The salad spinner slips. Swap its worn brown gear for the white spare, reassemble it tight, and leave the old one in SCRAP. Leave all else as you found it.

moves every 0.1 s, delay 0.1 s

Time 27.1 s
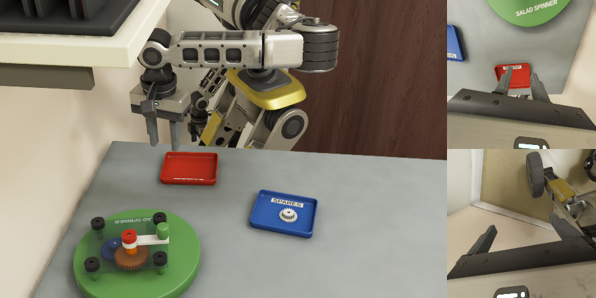C535 R481769635500600500546500411110e520656654 L472638449501600503402500517038e544582452

L491496467502449500500e492501499
L490497466502449501500
L489496466502450502500
L490496466502450502500
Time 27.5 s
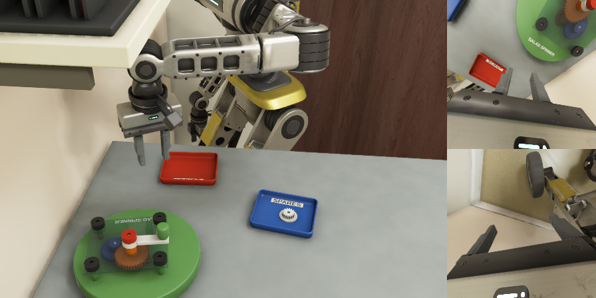C535 R481769635500600500546500411110e520656654 L468636435496600506418500443038e540582451

L490497466502450502500
L490498466501450502500e487495501
L490499465500449502500e485493502
L490498464500449503500
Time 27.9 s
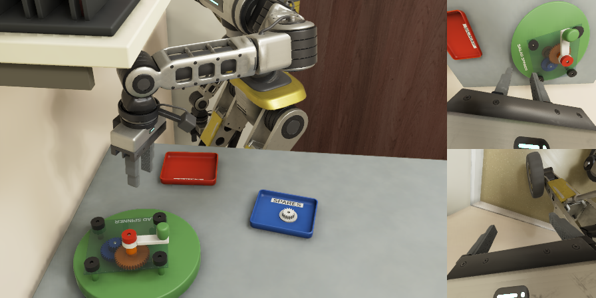C535 R481769635500600500546500411110e520656654 L464635419489599503481501402038e533581452

L490499464499450503500e483503501
L491500465499450503500e481505501
L491501467498453503500
L492500470498458502500
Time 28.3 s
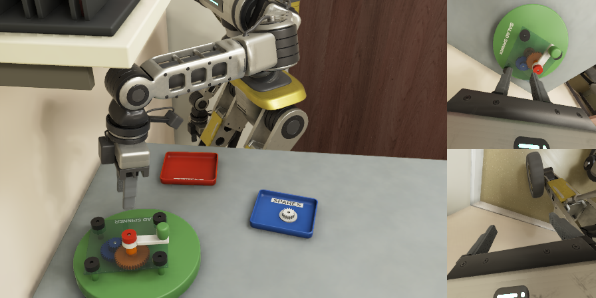C535 R481769635500600500546500411110e520656654 L459635402487599491559500419038e524582452

L495500478498468501500
L497500486499480501500
L499500493499491501500
L499500498499497500500
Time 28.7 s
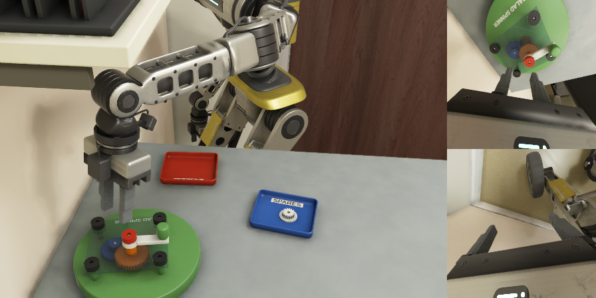C535 R481769635500600500546500411110e520656654 L458635397489598487578500437038e517583454

hold
hold
L505503498
L510508496500500500500
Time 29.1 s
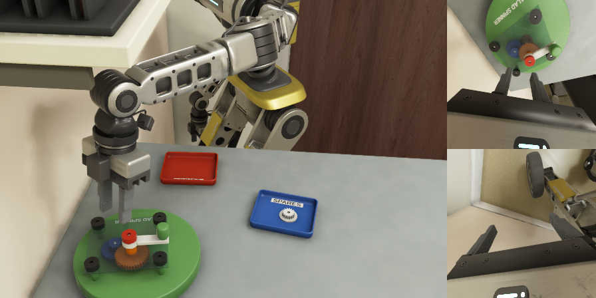C535 R481769635500600500546500411110e520656654 L460636396489598486578500438038e517583453

L511518497501499500500
L508526498
L504524499
L501517499
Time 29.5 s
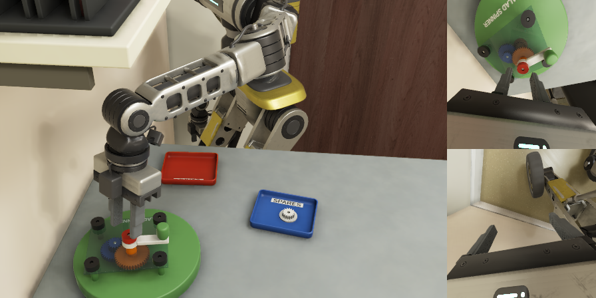C535 R481769635500600500546500411110e520656654 L462646395490599487579500439038e521586452

L500508500
hold
L500500500
hold
L500500500500500500462
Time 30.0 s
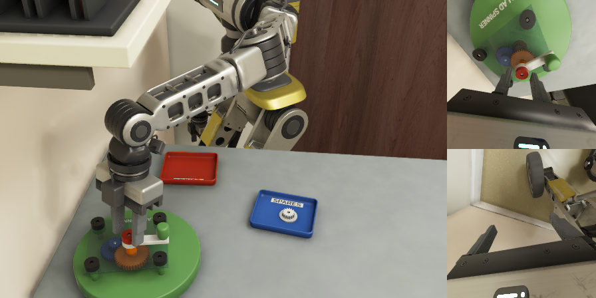C535 R481769635500600500546500411110e520656654 L462647395489599487579500439038e521587452

hold
hold
hold
hold
L502500502
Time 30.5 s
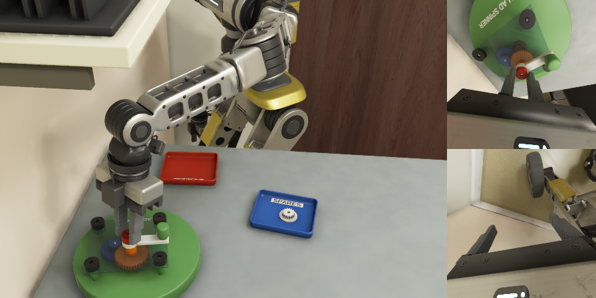C535 R481769635500600500546500411110e520656654 L462647395489599487579500439024e521587452

L505500505
L510500511
L514500516
L518500520
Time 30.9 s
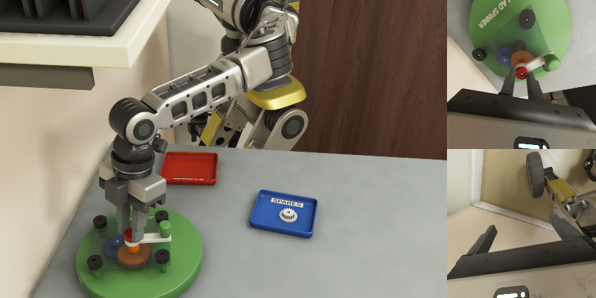C535 R481769635500600500546500411110e520656654 L466647399489598486579500439024e529586451

L520500522
L521500523
L521500523
L518500521
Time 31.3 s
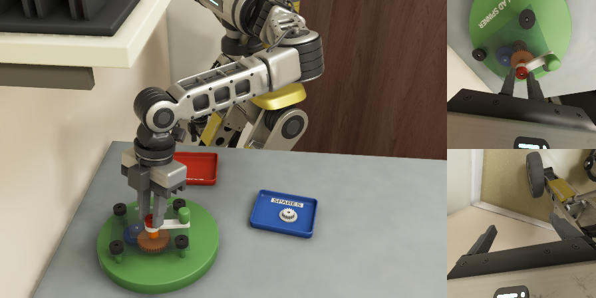C535 R481769635500600500546500411110e520656654 L475647409489598486579500439024e544587451

L515500517
L510500512
L507500507
L503500504
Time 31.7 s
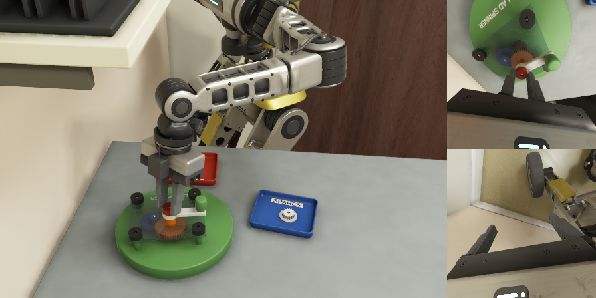C535 R481769635500600500546500411110e520656654 L479647414489598486579500439024e551590452

hold
hold
L500500500500500500500
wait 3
L500500500500500500514
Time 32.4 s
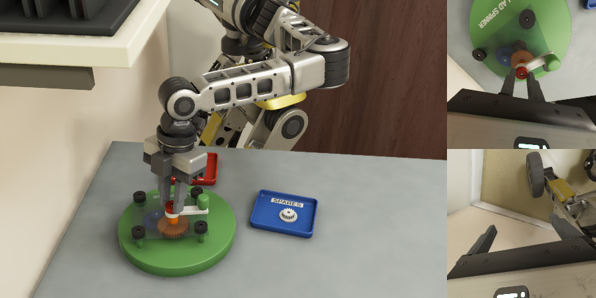C535 R481769635500600500546500411110e520656654 L479647415489598486579500439024e551590452

hold
hold
hold
L500500500501507499500
L500500501502525498500
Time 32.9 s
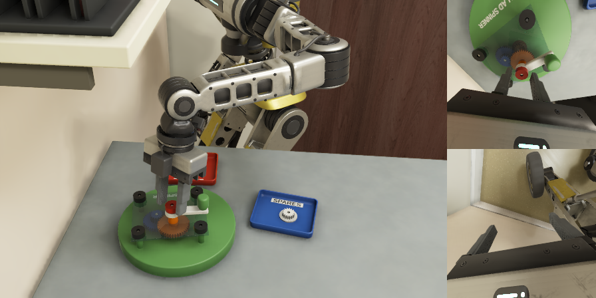C535 R481769635500600500546500411110e520656654 L479647415489598486578500438038e551590452

L500500501503540497500
L501500501502545496500
L500501501501546496500
L500500501501547496500
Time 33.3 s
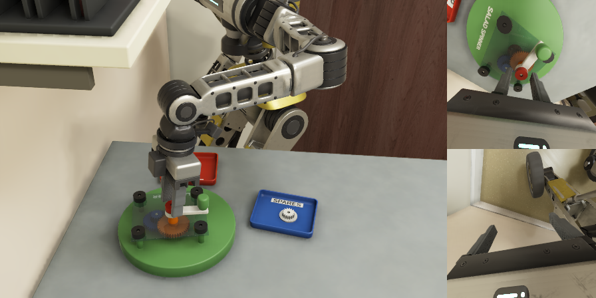C535 R481769635500600500546500411110e520656654 L480647415489599496531500405038e548590451

L501500501500547496500e490495499
L500500500499546497500
L500500500499546497500
L501501500499546497500
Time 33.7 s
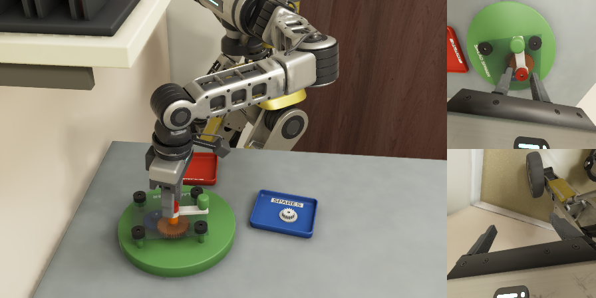C535 R481769635500600500546500411110e520656654 L480647415494600502462500407038e544589451

L501500500499546498500
L501500500498546499500
L500500500498546499500e497497500
L500500500499546499500
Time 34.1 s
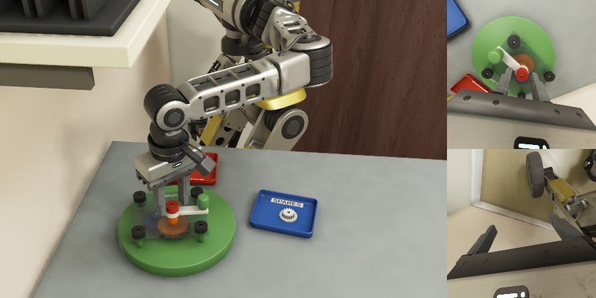C535 R481769635500600500546500411110e520656654 L480648415499600502408500462038e543588451

L500500500499546500500
L500501500499546500500
L500500499499546500500
L500500500499546500500
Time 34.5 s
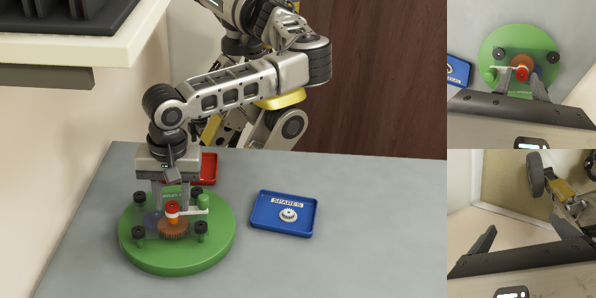C535 R481769635500600500546500411110e520656654 L480648415500600500405500530038e542589451

L501500500500539500500e500498500
L500500500500521500500
hold
hold
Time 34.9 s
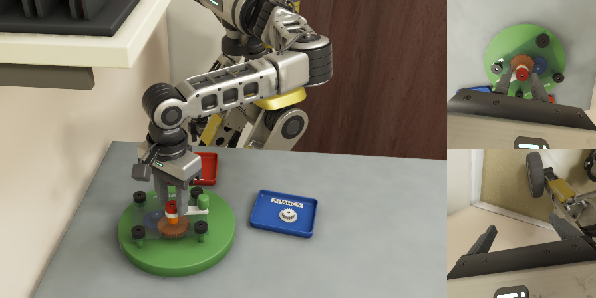C535 R481769635500600500546500411110e520656654 L480648415500600500422500562038e543588451

hold
L500500500500500500462
hold
hold
hold
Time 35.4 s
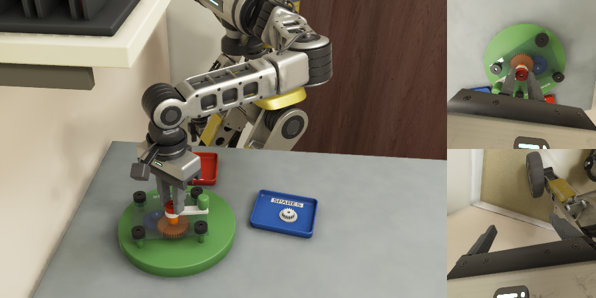C535 R481769635500600500546500411110e520656654 L480648415500600500422500562024e543588451

hold
L500501500
L500502500500496500500
L500502500500487500500
L500502500500475500500
L500501500500461500500
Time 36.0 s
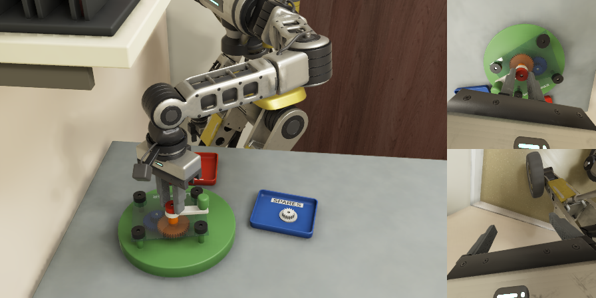C535 R481769635500600500546500411110e520656654 L480648415500600500411500546024e543589451

L500501500500451500500
L500500500500445500500
L500500500500444500500e499497500
L500500500500445500500
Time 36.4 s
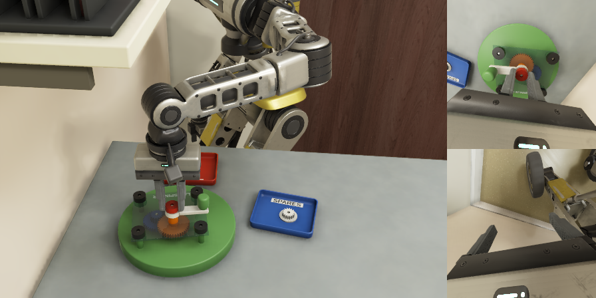C535 R481769635500600500546500411110e520656654 L480648415500600500402500480024e542588451

L500500500500446500500
L501500500500446500500
L501500500500446500500
L501500500500446500500e501496501
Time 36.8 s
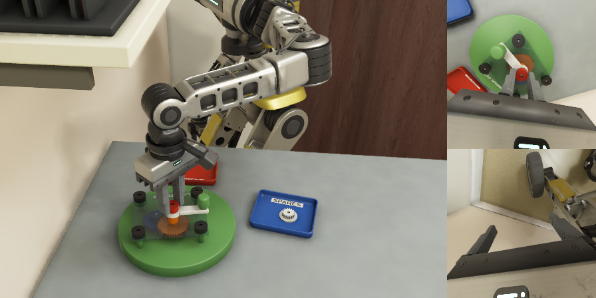C535 R481769635500600500546500411110e520656654 L480648415500600500457500410024e543588451

L501500500500446500500
L501499500500446500500
L501499500500446500500
L500499500500446500500
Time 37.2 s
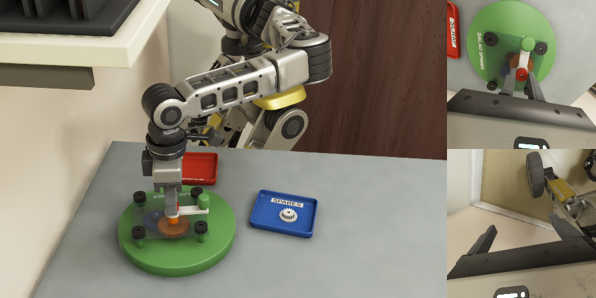C535 R481769635500600500546500411110e520656654 L480648415500600500527500404024e543588451

L500499501500446500500
L500499501500447500500
L500499501500447500500
L500499501500446500500
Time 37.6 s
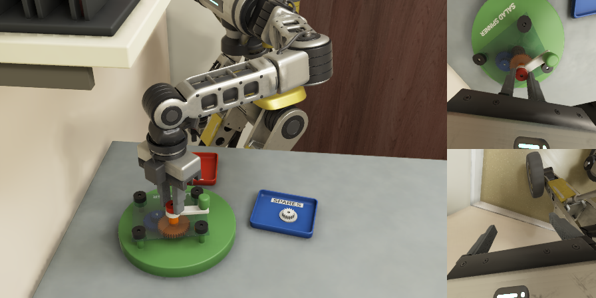C535 R481769635500600500546500411110e520656654 L480648415500600500588500453024e543588451

L500499501500446500500
L500499501500446500500
L500499501500446500500
L500499501500446500500e499497500
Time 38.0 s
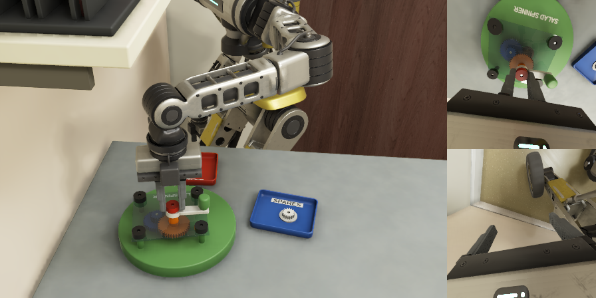C535 R481769635500600500546500411110e520656654 L480648415500600500595500533024e543588451

L499499501500446500500
L499499501500447500500
L499499501500447500500
L499499500500446500500
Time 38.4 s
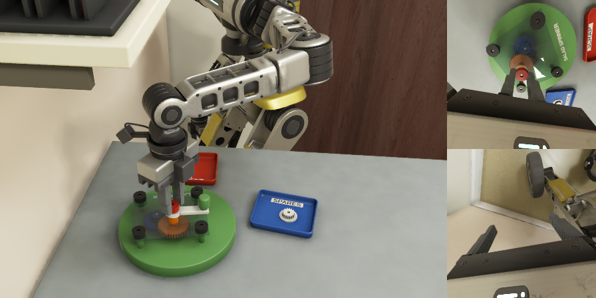C535 R481769635500600500546500411110e520656654 L480648415500600500541500591024e543588451

L499499500500454500500e499496501
L499499500500475500500
hold
hold
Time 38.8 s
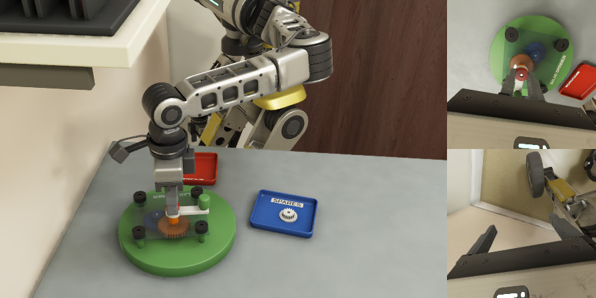C535 R481769635500600500546500411110e520656654 L480647415500600500490500599024e542587451

L499499500500501500510
L499499500500501500509
L500500500500502500500
L500500500500520500500
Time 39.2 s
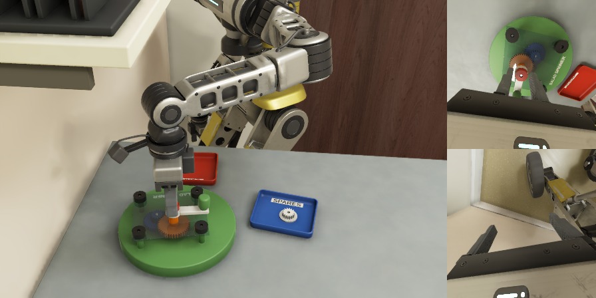C535 R481769635500600500546500411110e520656654 L480647415500600500490500600033e542587451

L500500500500542500500
L500501500500554500500
L501501500500557500500
L501500500500558500500
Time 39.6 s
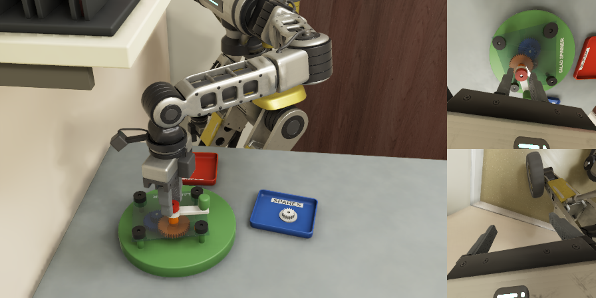C535 R481769635500600500546500411110e520656654 L480647415500600500560500580033e543588451

L500500500500558500500e499498500
L500500500500558499500
L499499500500557500500
L500500500500557500500
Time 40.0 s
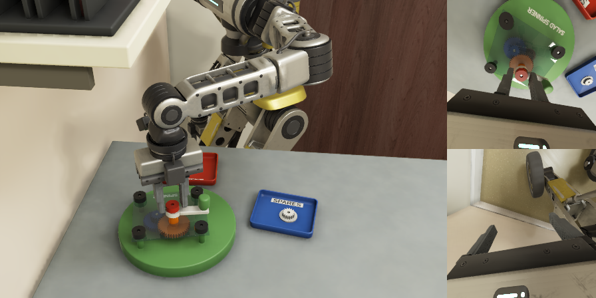C535 R481769635500600500546500411110e520656654 L480647415500600500600500505033e542588451

L501500500500558500500
L500500500500558500500
L500500500500557500500e500499500
L500501500500557500500
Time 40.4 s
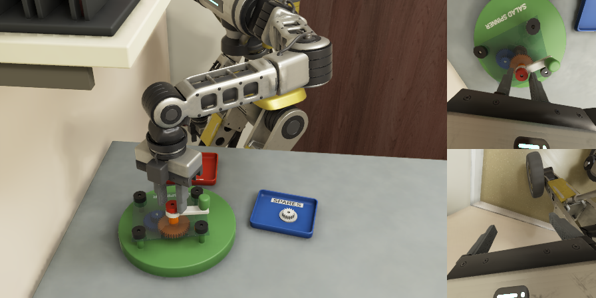C535 R481769635500600500546500411110e520656654 L480647415500600500575500434033e543589451

L499500500500558500500
L500500500500558500500
L500500500500557500500e500500500
L500500500500557500500
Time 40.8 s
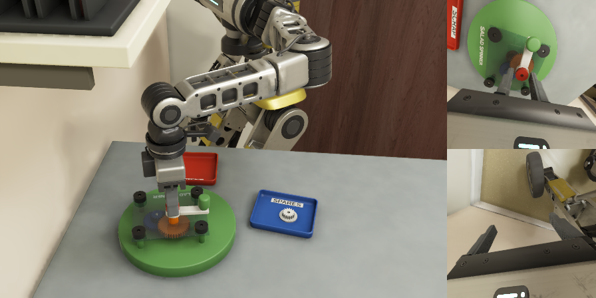C535 R481769635500600500546500411110e520656654 L480647415500600500488500401033e543589451

L500499500500558500500
L501500500500558500500
L500500500500557500500e499497500
L500501500500557500500
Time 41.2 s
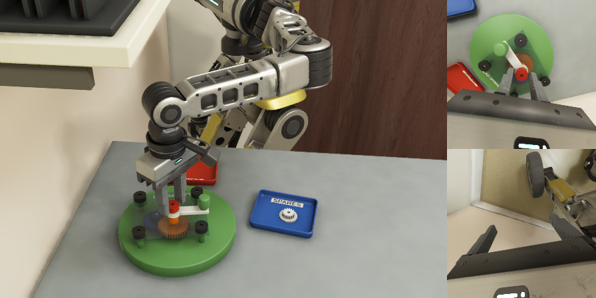C535 R481769635500600500546500411110e520656654 L480647415500600500416500446033e543589451

L500500500500558500500
L501500500500558499500
L500500499500556500500
L499500500500538500500
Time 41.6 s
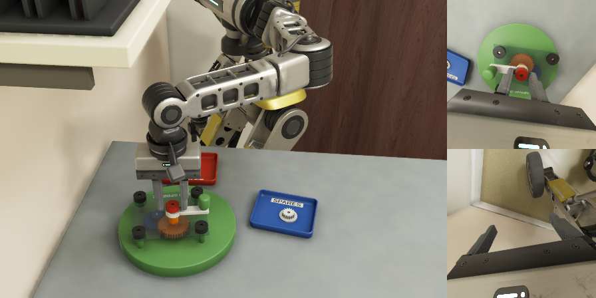C535 R481769635500600500546500411110e520656654 L480647415500600500402500519033e543590451

L500500500500515500500
hold
hold
L500500500500499500467
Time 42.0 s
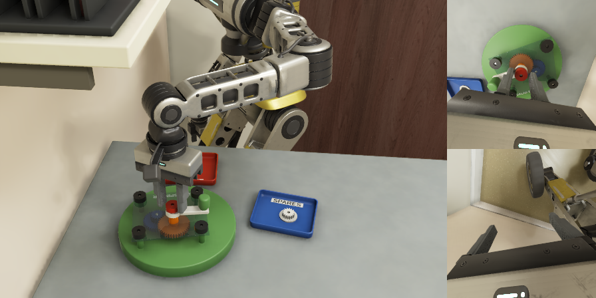C535 R481769635500600500546500411110e520656654 L480647415500600500409500542033e543590450

hold
hold
hold
L500500500500499500500
L500500500500481500500
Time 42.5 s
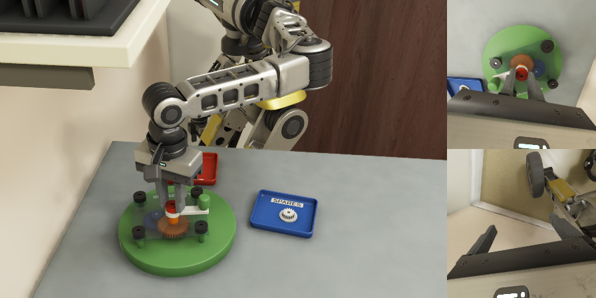C535 R481769635500600500546500411110e520656654 L480647415500600500409500540024e543590450

L500500500500457500500e499497500
L500500500500445500500
L500500500500443500500
L500500500500443500500
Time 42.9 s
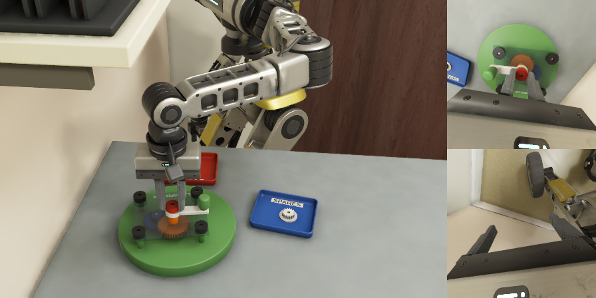C535 R481769635500600500546500411110e520656654 L480647415500600500405500468024e543589451

L500500500500442500500
L500500500500442500500e498496500
L500500500500443500500
L500500500500443500500
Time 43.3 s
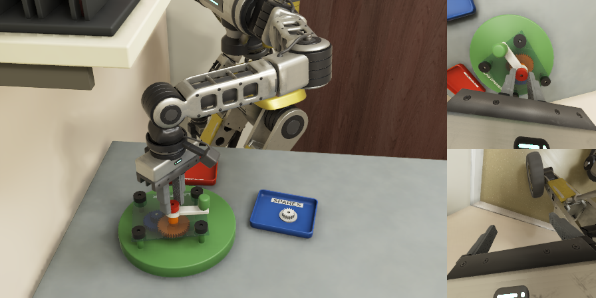C535 R481769635500600500546500411110e520656654 L480647415500600500463500407024e543589451

L500500500500442500500
L500500500500442500500
L500500500500442500500
L500500500500442500500e499497500
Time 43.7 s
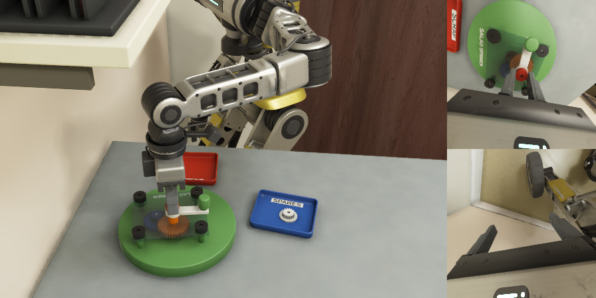C535 R481769635500600500546500411110e520656654 L480647415500600500538500407024e543589451

L500500500500443500500
L500500500500443500500
L500500500500442500500
L500500500500442500500e499497500
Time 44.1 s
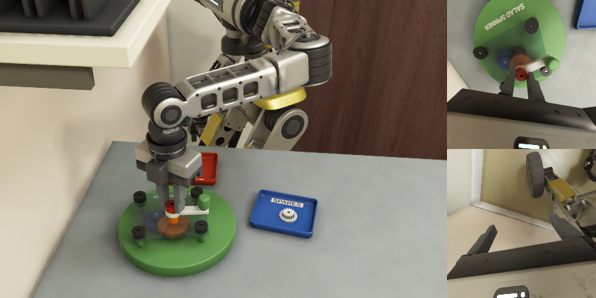C535 R481769635500600500546500411110e520656654 L480647415500600500598500480024e543589451

L500500500500442500500
L500500500500443500500
L500500500500443500500
L500500500500442500500
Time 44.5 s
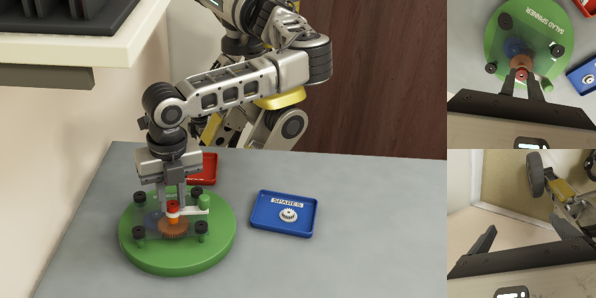C535 R481769635500600500546500411110e520656654 L480647415500600500585500553024e543588451

L500500500500442500500e499497500
L500500500500442500500
L500500500500444500500
L500500500500462500500
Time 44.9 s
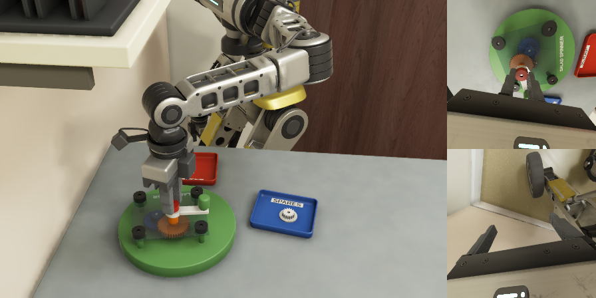C535 R481769635500600500546500411110e520656654 L480647415500600500503500600024e543587451

L500500500500485500500
hold
hold
L500500500500500500510
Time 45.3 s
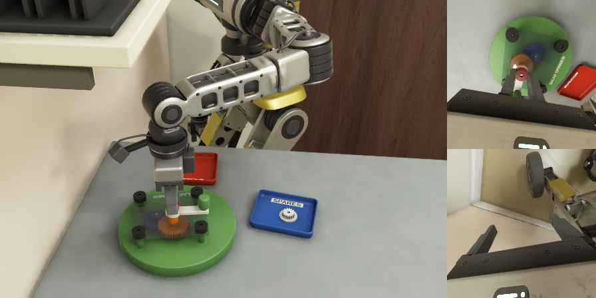C535 R481769635500600500546500411110e520656654 L480647415500600500490500600024e543588451

L500500500500500500509
hold
hold
L500500500500509500500
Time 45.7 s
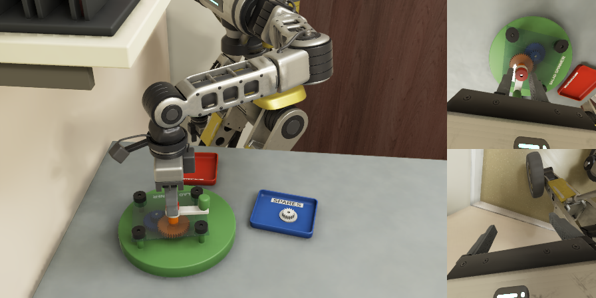C535 R481769635500600500546500411110e520656654 L480647415500600500490500600033e543588451

L500500500500531500500
L500500500500550500500e499498500
L500500500500557500500
L499499500500558500500
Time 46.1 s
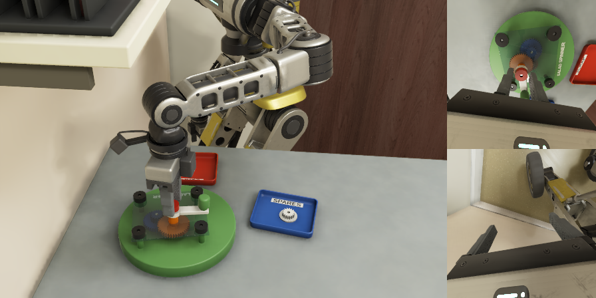C535 R481769635500600500546500411110e520656654 L480647415500600500542500591033e543587451

L500500500500557500500
L500500500500557500500
L501501500500558500500
L500500500500558500500e501498501
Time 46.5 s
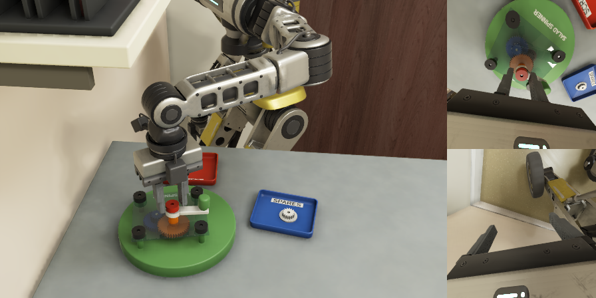C535 R481769635500600500546500411110e520656654 L480647415500600501596500526033e543589451

L500500500500557500500
L499499500500557500500
L500501500500558500500
L500500500500558500500
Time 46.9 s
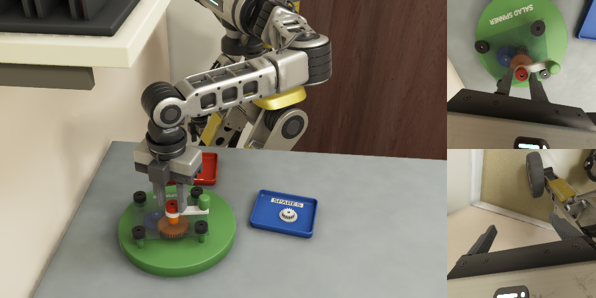C535 R481769635500600500546500411110e520656654 L480647415500600500582500443033e542589451

L500500500500558500500
L500500500500557501500e501499500
L500500500500557500500
L500500500500558500500
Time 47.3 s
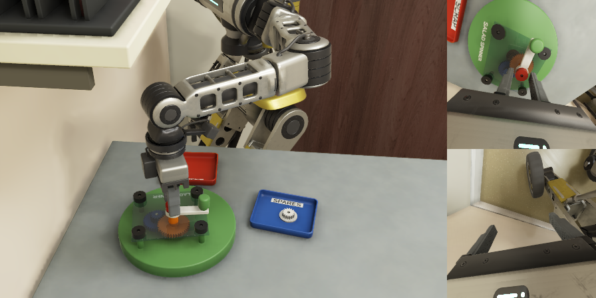C535 R481769635500600500546500411110e520656654 L480647415500600500509500400033e543589451

L500500500500558500500
L501500500500557500500
L500500500500557500500e499497500
L500500500500558500500
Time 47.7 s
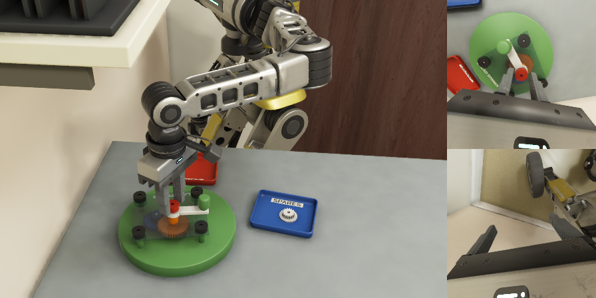C535 R481769635500600500546500411110e520656654 L480647415500600500430500429033e543589451

L500499500500558500500
L501501500500557500500
L500501500500557500500
L500500500500549500500
